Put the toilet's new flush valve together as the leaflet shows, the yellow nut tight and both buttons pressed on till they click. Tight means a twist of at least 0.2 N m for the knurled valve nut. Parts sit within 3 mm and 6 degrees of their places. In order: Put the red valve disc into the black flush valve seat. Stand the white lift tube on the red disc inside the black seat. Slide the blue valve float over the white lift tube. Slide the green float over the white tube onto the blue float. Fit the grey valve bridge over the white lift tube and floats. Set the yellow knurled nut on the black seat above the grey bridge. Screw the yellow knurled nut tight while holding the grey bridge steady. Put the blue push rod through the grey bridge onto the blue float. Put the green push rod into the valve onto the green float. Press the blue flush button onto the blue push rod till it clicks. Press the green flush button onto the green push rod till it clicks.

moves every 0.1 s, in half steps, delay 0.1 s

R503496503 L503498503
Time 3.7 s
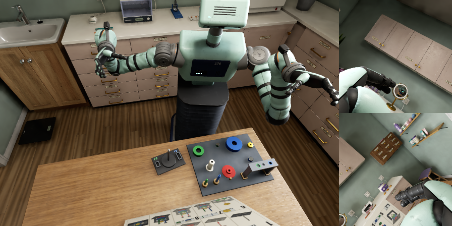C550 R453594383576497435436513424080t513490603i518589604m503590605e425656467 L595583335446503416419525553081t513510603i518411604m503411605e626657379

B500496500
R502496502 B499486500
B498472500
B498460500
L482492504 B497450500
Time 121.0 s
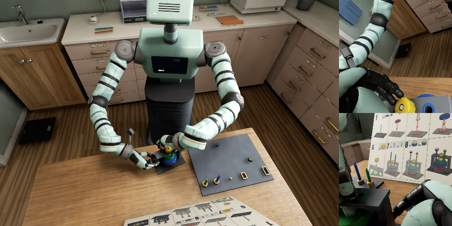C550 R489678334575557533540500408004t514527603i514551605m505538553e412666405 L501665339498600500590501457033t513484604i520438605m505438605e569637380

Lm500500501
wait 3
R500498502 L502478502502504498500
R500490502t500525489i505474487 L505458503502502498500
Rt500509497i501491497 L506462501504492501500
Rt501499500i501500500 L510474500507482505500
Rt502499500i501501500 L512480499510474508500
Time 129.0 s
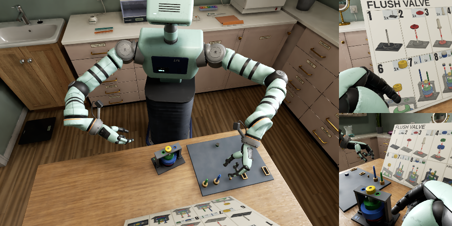C550 R461653348562567541555500417021t513516605i513563605m505536562e392650412 L558664316434574485477499597014t513479605i513441606m505464562e622632408

L490514500t500498500i500502500m500499500
Lt500494499i500506499m500500499
Lt499501501i499498501m500500501
Lt500501500
L496498501
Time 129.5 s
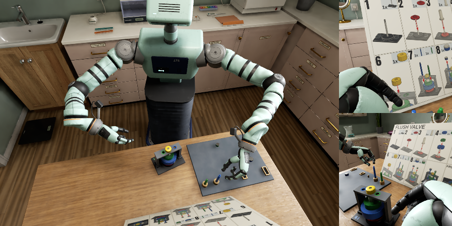C550 R461653348562567541555500417021t513516605i513563605m505536562e392650412 L556668316435574485477499597008t513475604i513447605m505464562e621634408

L488508501i500499500
L482520500498498498500
L482522500
L484518502
L490508502
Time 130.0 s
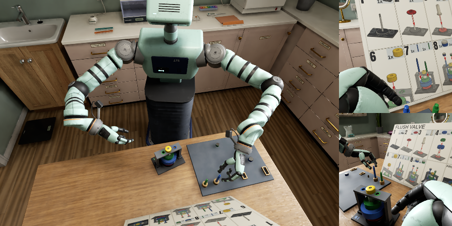C550 R461653348562567541555500417021t513516605i513563605m505536562e392650412 L553672315435574484476500597011t513477604i513444606m505464563e620636406

hold
hold
Lt500498501i500504500
Lt500496500i500506500
Lt500495500i500506500
Lt500494500i501507500
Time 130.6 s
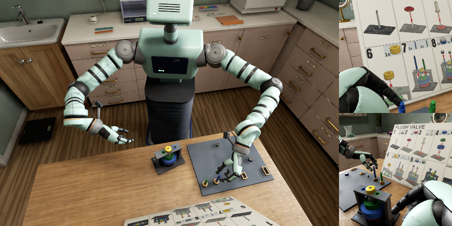C550 R461653348562567541555500417021t513516605i513563605m505536562e392650412 L552673315435574484476501597006t513475605i513448606m505464563e619638406

Li501506500
Lt500496500i501507499
Lt500498499i500504499
Lt500494498i501507498m500500498
Lt501491497i502508497m500500497
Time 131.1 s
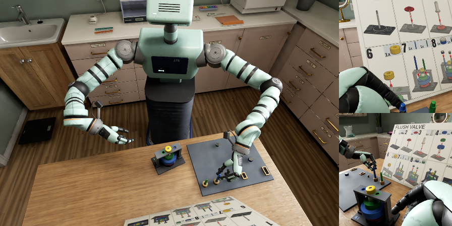C550 R461653348562567541555500417021t513516605i513563605m505536562e392650412 L552673315435574484476501597001t513472605i513454606m505464563e619638406

hold
Lt501491497i501509497m500500497
Lm500500497
Lt501492498
L500494502m500500497
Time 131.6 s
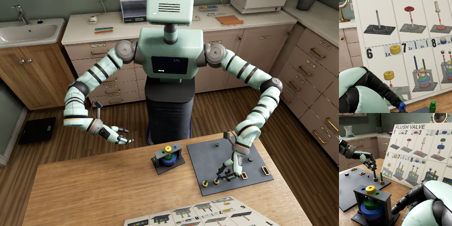C550 R461653348562567541555500417021t513516605i513563605m505536562e392650412 L552673315435574484476500597000t513470604i514454606m505463558e619638406

L500480502
L498464502
L490456509500502500500m500500498
L481456515500504500500e496476493
L461456525500506500500
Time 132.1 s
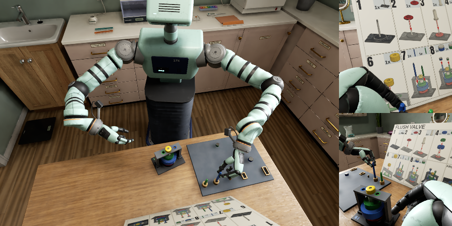C550 R461653348562567541555500417021t513516605i513563605m505536562e392650412 L551667316435574484477500597000t513471605i514454606m505463555e619635406

L439458538500510500500m500499499
L429460547500514500500
L427458547500514500500
L425458548500514500500
L425458550500514500500
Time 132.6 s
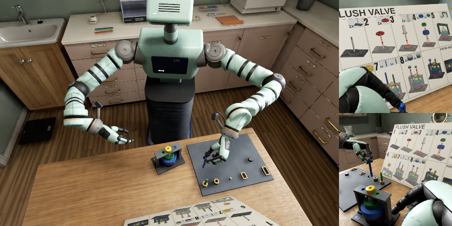C550 R461653348562567541555500417021t513516605i513563605m505536562e392650412 L535656326434574490486501599000t513471605i514454606m505462554e617630403

L425458550500514500500
L425460548500514502500
L427466547500512502500
L436476543500512500500
L459498528
